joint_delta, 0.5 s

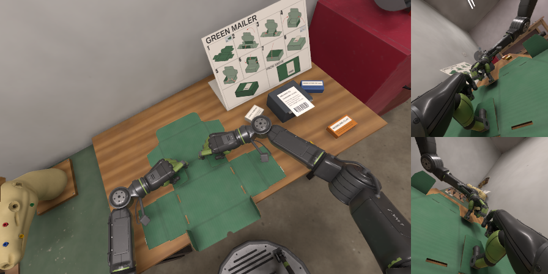R joints 45 27 -46 63 123 -59 -85, 552 -47 35, 10 63 -77, 12 76 64, 31, tips 16 15 107, 16 78 108, 6 44 74, -10 40 66, -22 40 60. L joints 39 20 -28 64 106 -68 -80, 550 52 35, 11 -63 -77, -13 76 -64, 31, tips 16 -15 107, 16 -78 107, 6 -44 74, -10 -40 66, -22 -40 59. Torso joints 383. Base. Camera 263 -31 729, 48 -6 -88, -42 -89 -17

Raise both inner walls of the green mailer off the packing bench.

R545621474566492455574499t500500500i500500500m500500500r500500500l500500500 L523611503565491439577499t500499500i500500500m500500500r500500500l500500500 B500500500
